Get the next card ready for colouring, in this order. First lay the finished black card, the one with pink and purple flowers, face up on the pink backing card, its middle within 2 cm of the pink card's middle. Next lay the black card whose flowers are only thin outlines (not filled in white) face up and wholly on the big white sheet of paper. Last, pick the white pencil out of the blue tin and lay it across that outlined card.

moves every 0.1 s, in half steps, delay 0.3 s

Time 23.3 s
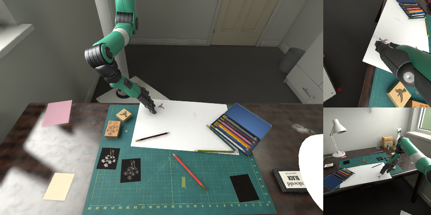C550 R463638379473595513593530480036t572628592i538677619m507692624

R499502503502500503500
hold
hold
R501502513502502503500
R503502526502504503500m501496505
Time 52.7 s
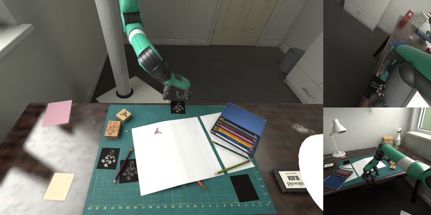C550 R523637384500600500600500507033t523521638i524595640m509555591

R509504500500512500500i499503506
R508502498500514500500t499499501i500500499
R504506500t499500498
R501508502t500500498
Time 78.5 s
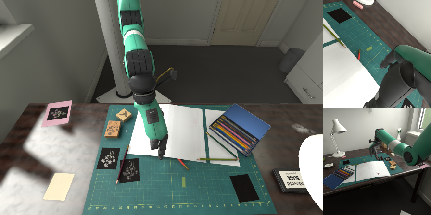C550 R498623323495598518527519406077t541496655i523634651m509554601

Ri504506494m501525483
Rt486511495i501505494m501510490
Rt493505498m501507492
R510504506502498499500i500504495m500505494
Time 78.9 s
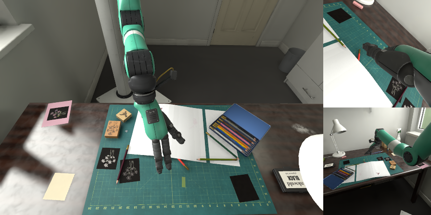C550 R498623323495598518527519406035t583621595i537671627m506681635

R524512514503496498500t500500499
R540520526506494494500t501500500
R553526537508492491500t499500500
R558530538510492490500i501504496
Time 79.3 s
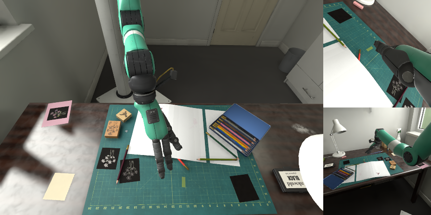C550 R499623323495598519528519406033t573628592i537673625m506689626

R556528537510492490500
R545522530508494491500i501504496
R531516522506496494500
R518508511i500499500
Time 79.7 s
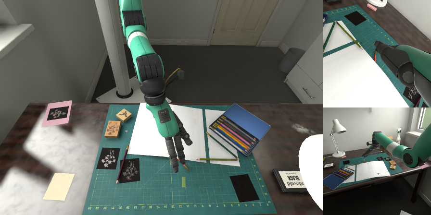C550 R510629331499597525534523409034t573628592i537675623m506689626

hold
R500500500
Ri500499500
Ri500499500
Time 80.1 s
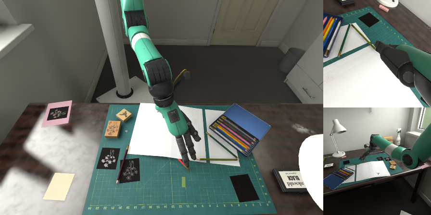C550 R517632336502596529539526411035t572628592i538677620m506689626

R498508501i500504495
R499516503
R499522503
R501522502
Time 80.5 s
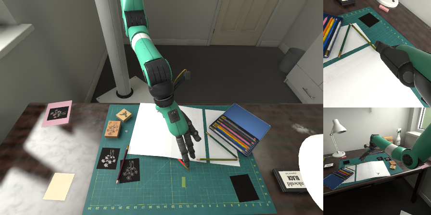C550 R517632336503596529539526411032t572628592i537671627m506689626

R506516494i500499500
R513506483i501503495
R518502478
R519502477
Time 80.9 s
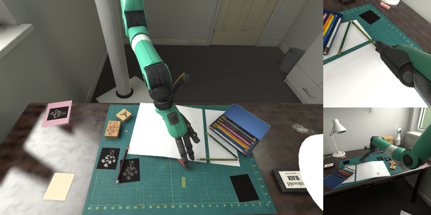C550 R517637336503596529538526411033t572628592i537674624m506690625

R519502477m500499502
R520500479502500499500i500504495
R515502487
R506502494i500499500
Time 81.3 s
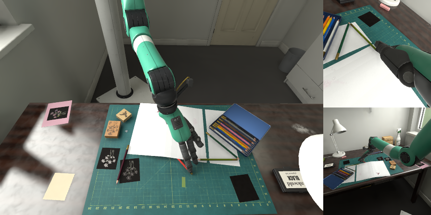C550 R521638332503596528538525411034t572628592i537674624m506690624

Ri500499500m500499501
Ri500504495
hold
R505500493m500498502
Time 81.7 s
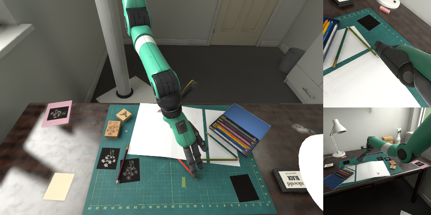C550 R524637329503596528538525411034t572628592i537673625m506691625

R515500482m500497503
R523502476i500499500
R522502474
R522502474i501504495
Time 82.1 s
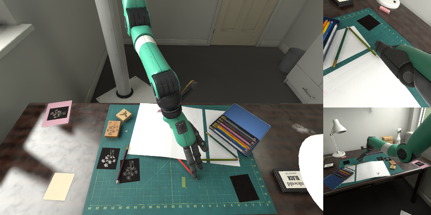C550 R524637328504596528539525411034t572628592i537674624m506690625

R525502475
R525502475
R524502473
R522500474i500499500
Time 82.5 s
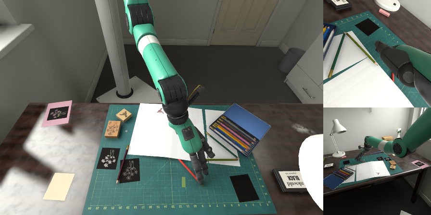C550 R529637322504596528538525411032t572628592i537671627m506689626

R519500477m500499502
R513502486i500504495
hold
Rm500499501
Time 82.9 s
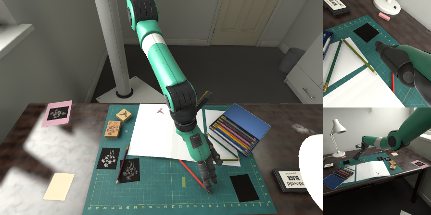C550 R534637316503596528539525411033t572628592i537673625m506689626

Rm500498502
Ri500499500
R500500500
R502500496i501504495m499498502
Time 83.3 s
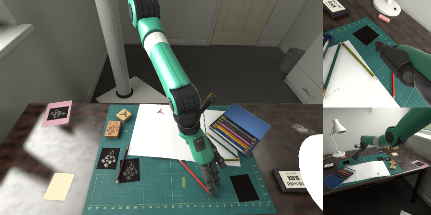C550 R536637314504596528539525411034t572628592i537674624m507690625

R508502493
R508502491
R507502492
Ri500499500
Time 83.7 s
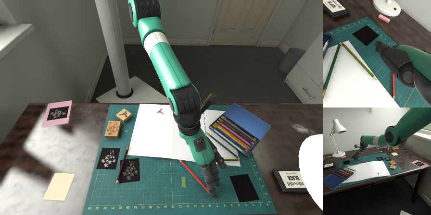C550 R536637313504596528539525411032t572628592i537671627m507690626

R499500503
R493500508i500504495
R491502512
R489502513
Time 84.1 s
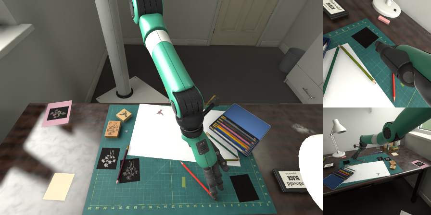C550 R538638312504596528539524411033t572628592i537673625m506690626

R487496514
R488478511i500499500m500498503
R487462510
R476450514i501504495m500500499
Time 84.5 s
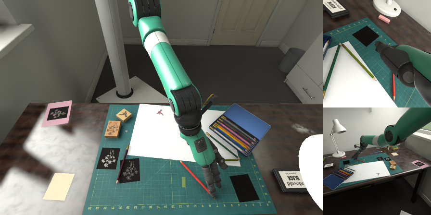C550 R536638314504596528539525411034t572628592i537674624m506690625

R463450521m500501498
R466458521
R477470516
R488484507
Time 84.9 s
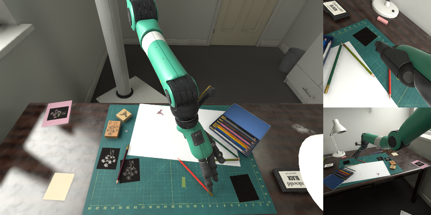C550 R533630317503596528539525411031t572628592i537671627m506688628

Ri500499500
hold
Ri500504494
hold
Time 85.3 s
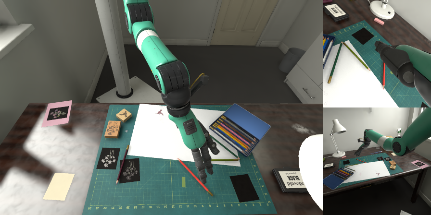C550 R527624320503596529539525411033t572628592i537674624m506689626

hold
Rt507496502i499501498m500497504
Rt525471518i493489511m499463525
Rt523436541i488472522m500401521
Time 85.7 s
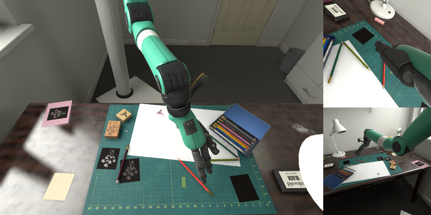C550 R527624320503596529539526411033t572628592i537673624m506689626

Rt491405554i489469520m502377473
Rt436393543i492470515m503415444
Rt433422521i496484507m502468454
Rt456460503
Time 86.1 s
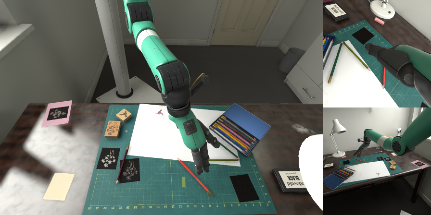C550 R527624320503596529539526411030t596600610i530659638m505641653

Rt485482496m500498492
Rt490493497
Rt492502500i500499501
R496500500500504500500t495511501i500493501
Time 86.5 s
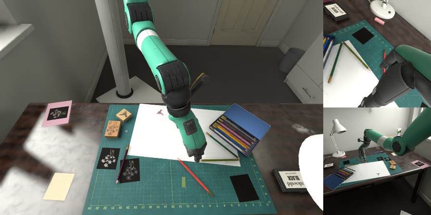C550 R527624320503596529539526411077t532494654i522628653m508555599

R490500499497510499500t498516501i500490501
R482500496497520499500t500513500i500488501
R475500496497528499500t500511500i500487500
R470500496497532499500t500510499i500487500
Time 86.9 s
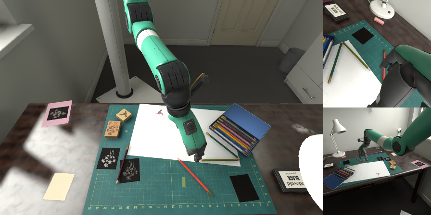C550 R527624320504596529537526411077t522492653i522625654m508554593

R469500497496534500500t501512492i500488494
R466502496496534500500t502513484i502488486
R468502495496534500500t502510483i503488482
R469500497496536500500t501507488i502490487
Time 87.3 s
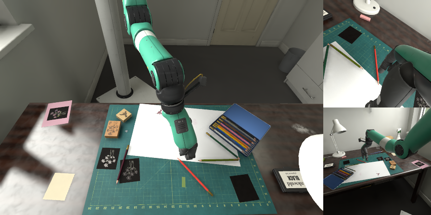C550 R522624319510596526520523405052t522509653i522608654m508554593

R469500497496536500500t500509495i501490495
R469502497497536502500t500513498i501491499
R468502495495534503500t500508499i501490500
R469504497495534503500i501495500
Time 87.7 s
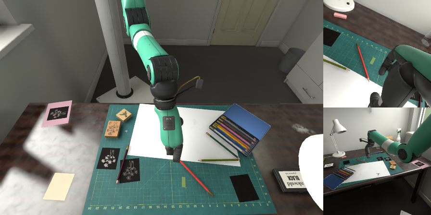C550 R515624318516597519493520402028t524524635i525591636m508554593

R469504497497536502500t500505500i500496500
R469504497497536502500t500498500i500497499m500500499
R467504498495534503500t500496500i500499500m500501500
R467506498496534505500t500501500i500499500
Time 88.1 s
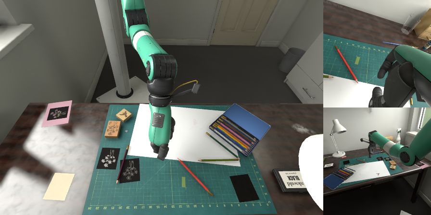C550 R508624317520597510466516407012t524535633i526580635m508554593

R469508497498536504500
R469508497498536504500t500504500
R467510498498534504500t500502499i500496499m500500499
R467510498498534504500t500499500i500499500m501500500
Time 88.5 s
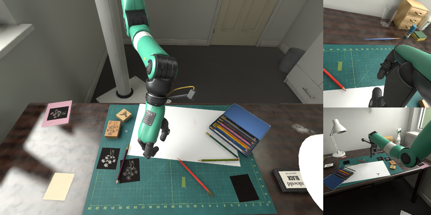C550 R500625316520598501442513419012t524534633i526578635m508554593

R465510499498536505500t500501500i500501500
R465510499497536506500m500500501
R467512498497536506500
R466514496498536505500
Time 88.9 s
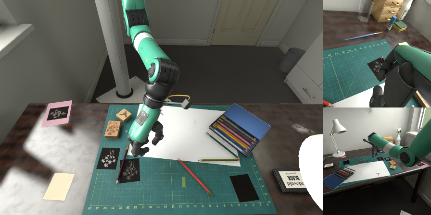C550 R493628315518598494422511438007t524538633i526576635m508555592

R464514497498534505500
R464512497498534505500
R465514499500536504500
R466514496500536504500
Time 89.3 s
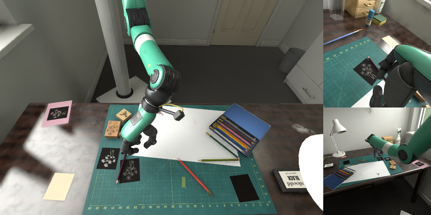C550 R485630314512599488408506462007t524538633i526578635m508555593

R464514497500534504500
R469512497500532504500
R472510500500528504500
R481506499500520504500
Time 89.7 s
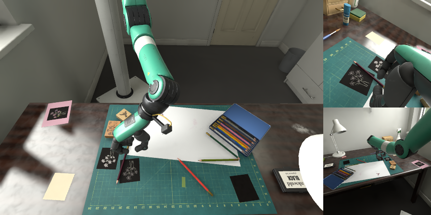C550 R476634314505599485401503489007t524538633i526578635m508555593

R487502498499514503500
R493500499
hold
hold
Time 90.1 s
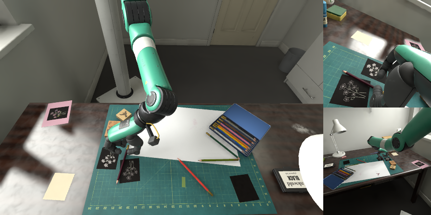C550 R470636313499599484400500509007t524538633i526578635m508555593

hold
R502516503
R501530506
R500528504
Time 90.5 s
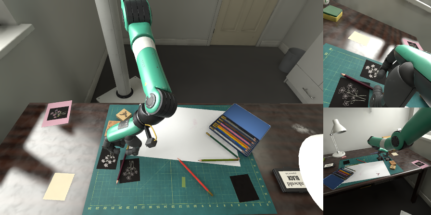C550 R469636313498599484401500512007t524538633i526578635m508555593

R501522502
R500520500
R500518500
R500510500
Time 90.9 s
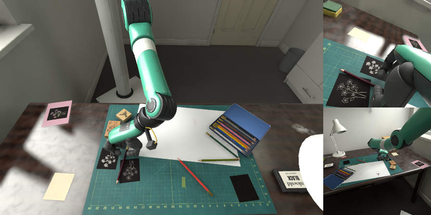C550 R469642314498599484401500512007t524538633i526578635m508555593

R501504502
hold
Rt500503500i500497500
Rt500505500i501495500
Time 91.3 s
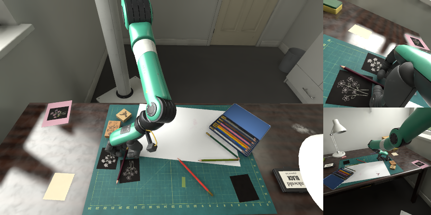C550 R469645314498599484401500512007t524538633i526578635m508555593

hold
Rt500503500i501495500
Rt500503500i500495500
Rt500503500i500495500
Rt500504500i500495500
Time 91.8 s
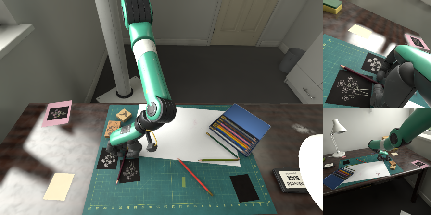C550 R469645314498599484401500512001t524542633i527574635m508555593

Rt500504500i501496500
Rt500504500
R500494500t500501499i500498499m500500499
R500490500t500502497i500497497m500499496
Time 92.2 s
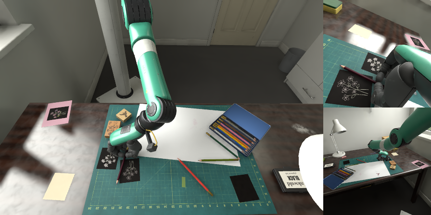C550 R469645314498599484401500512000t524546634i527567636m508555593

R500486500t500502498
R500484500t501504498i501495498m500500496
R499478498m500500496
R500474500
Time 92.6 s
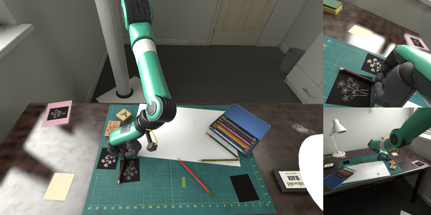C550 R469644314498599484401500512000t524546633i527567636m508554592

R500470500m500500496
R500470500
R500480500m500500496
R500494500
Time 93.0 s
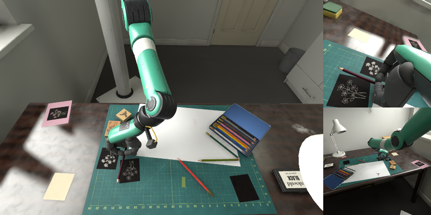C550 R469639314498599484401500512000t524546633i528566636m509554586

Rm500501498
hold
hold
R503498501500494500500
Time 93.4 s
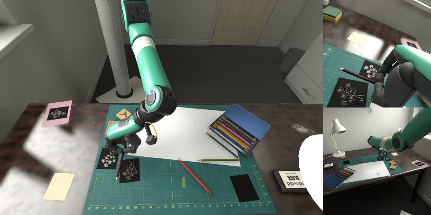C550 R469635314498599484401500512000t524546633i528566636m509554582

R504498502500488500500
R507498505500478500500
R509496504500470500500
R511496507500468500500
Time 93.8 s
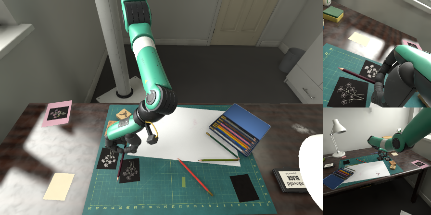C550 R469635314499599484400500509000t524546633i528566636m509555581

R513496506500466500500
R513496506500464500500
R511496507500464500500
R511494507499464498500
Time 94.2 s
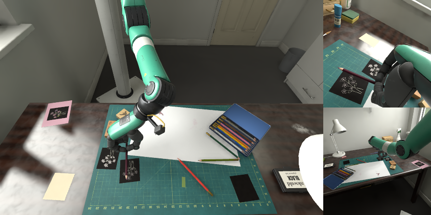C550 R472634316502599485401500487000t524546633i528566636m509555581

R510494506499464498500
R510496506498466501500
R513498506498466501500
R513498506499464498500
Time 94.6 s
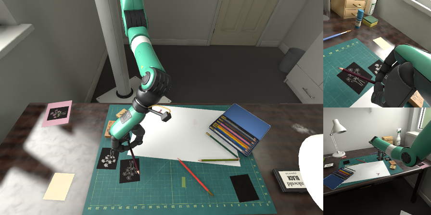C550 R475633317506599486409500460000t524546633i528566636m509555581

R510498506499464498500
R510498506500466500500
R511500507500464500500
R513500506499464498500
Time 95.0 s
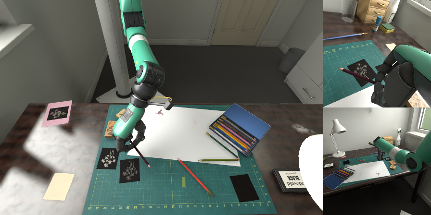C550 R478632318510599488423500436000t524546633i528566636m509555581

R511502507499466498500
R510502506499466498500
R510502506500464500500
R510504506500464500500
